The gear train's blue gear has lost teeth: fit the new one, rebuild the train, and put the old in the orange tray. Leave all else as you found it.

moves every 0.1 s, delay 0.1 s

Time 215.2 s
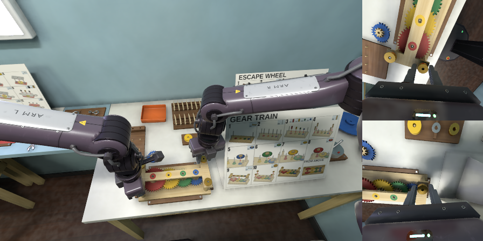C549 R519645322500600500593500538032e583544304 L463645295500600500545500411032e400538285 E494549

R500499499500442500500 L500499499500441500500
R500499499500441500500 L500499499500442500500
R500499499500441500500 L500500499500442500500
R500499499500442501500e492486500 L500500499500441500500e498508499
R501500499500442501500 L500499499500441500500
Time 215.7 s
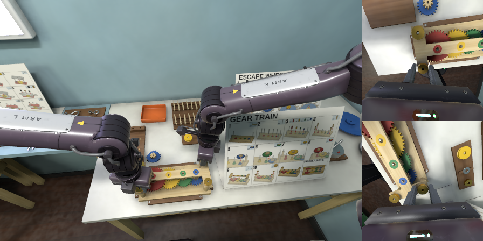C549 R519645322500600500507500600032e580537304 L462645295501600500600499500032e397544284 E494549

R500499499500442500500 L501499499500442500500
R500499499500442500500 L500500498500442500500
R500499499500445500490 L500500499500445500489e500507500
R500500498500464500500 L500499499500464500500
R500499499500489500500 L501499499500489500500
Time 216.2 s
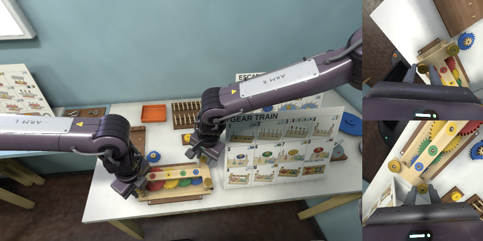C549 R519645322500600500415500553032e575530304 L462645295500600500546499589032e395549283 E494549

R501499499500520500500 L501499499500520500500
R501499499500545500500 L501500499500546500500
R500500499500556500500e507513502 L501500499500557501491e504491503
R500500499500559500491 L500500498500558501500
R500500499500559500500 L500500498500558500500
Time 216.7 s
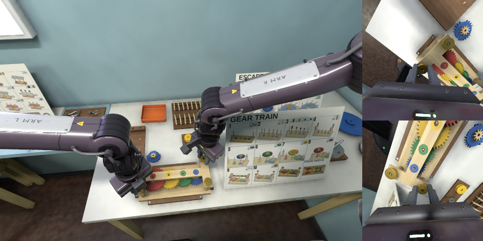C549 R519645322500600500446500584027e577533304 L463645295500600500580500560026e396547283 E494549

R501500499500559500500 L500499498500559500500e505489502
R501500498500558500500 L500499498500559500500
R501500498500558500500 L500499498500558500500
R501500498500558500500e504511500 L499499498500558500500
R500500499500558499500 L499500498500559500500e507488502
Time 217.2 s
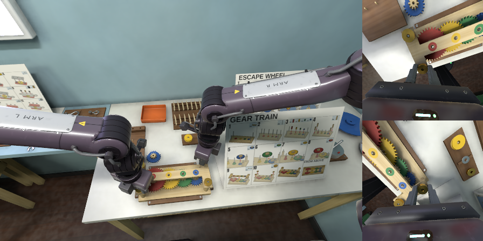C549 R519646322500600500551500586026e582541304 L463645295500600500590500456026e398542284 E494549

R500500499500559499500 L499499498501559500500
R500500499500559500500 L499499499500558500500
R500500499500558500500 L499499499500558501500
R500500499500555500510e502510500 L498499499501555501510e509488502
R500500499500536500506 L499499499501536500506
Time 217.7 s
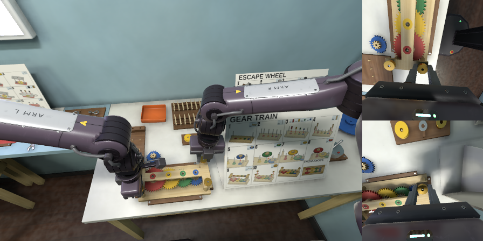C549 R519646322500600500600500493026e584547304 L463645295500600500500500400026e401536285 E494549

R500500499500512500500 L499499499500512500500
R500500499500480500500 L499499500500480500500
R500499499500454500500 L499499500500454501500
R499499498501443500500e493488502 L499500499500443501500
R499499498500441500500 L500500499501442500500
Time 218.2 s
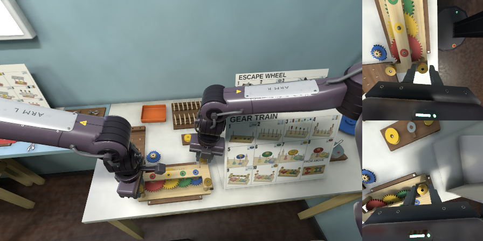C549 R519646322500600500600500494032e584547304 L462645295500600500502500400032e401536285 E494549

R500499499500442500500 L500499499501442500500
R500499499500442500500 L500499498500441500500e497510499
R500499499500442500500e492488501 L500500499500441500500
R500499499500442500500 L501500499500442500500
R500499499500441501500 L500499499500442500500
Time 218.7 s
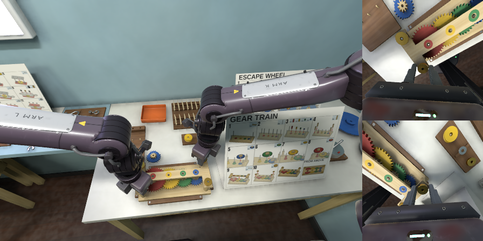C549 R519645322501600500550500587032e581540304 L462645295500600500591500457032e398542284 E494549

R500499499500442501500e492486500 L500499499500442500500e496509498
R501499499500442500500 L500500499500442500500
R500499499500442500500 L500500499500442500500
R500500499500442500500 L500500499500441500500e498508499
R500500499500445500489 L500499499500445500489
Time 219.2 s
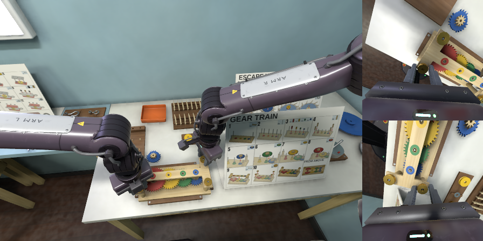C549 R519645322500600500445500583032e577533304 L462645295500600500579500561032e396548283 E494549

R501499498500464500500 L501499499500464500500
R501499499500488500500 L501500499500489500500
R500499499500520500500 L500500499500520500500
R500500499500546500500 L500499499500546500500e504492502
R500499499500556500500 L500499499501556501492
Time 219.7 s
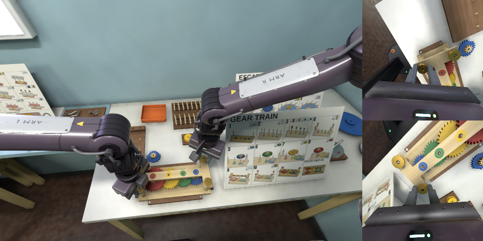C549 R519645322500600500416500554027e576530304 L463645295501600500548500588027e395549283 E494549

R500499499500558500492 L500500499501558500492
R500499499500559500492e506513501 L500500499500559500500e504490502
R500499499500559500500 L500500498500559500500
R500499499500558500500 L500499498500558500500
R500499499500558500500 L500499498500558500500
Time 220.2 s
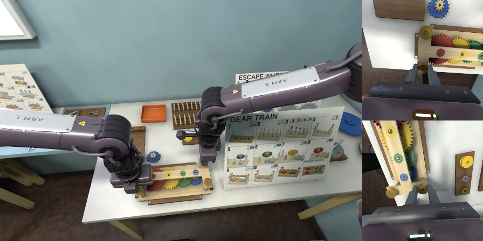C549 R519646322500600500509500600026e580538304 L462645295500600500600500498026e397544284 E494549

R500499499500558500500e503511501 L500499498500558500500e505488501
R500499499500559500500 L499499498500559500500
R500499499500559500500 L499500499500559500500
R500499499500558500500 L499500499500558500500e507489502
R500499499500558500500 L499499499501558500500
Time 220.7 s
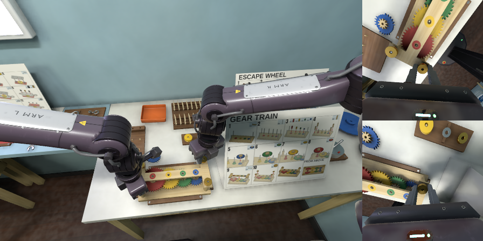C549 R519645322500600500593500536026e583544304 L463645295500600500543500410026e400538285 E494549

R500499499500555500510 L499499499501555500510
R500499499500536500506 L499499499500536500506
R500499499500516500500e497499501 L499499499500516500500
hold
hold
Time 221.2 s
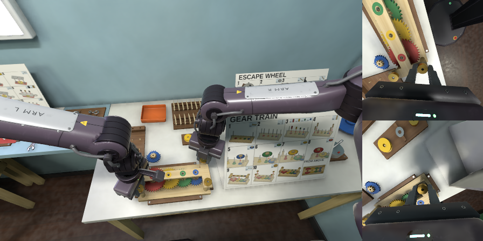C549 R519646322500600500592500460028e585549304 L462645294500600500467500406035e402534285 E494549

hold
R500500499500500500500
hold
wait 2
R500499499500475500500 L500500499500476500500
R500499499500451500500 L500500499500451500500
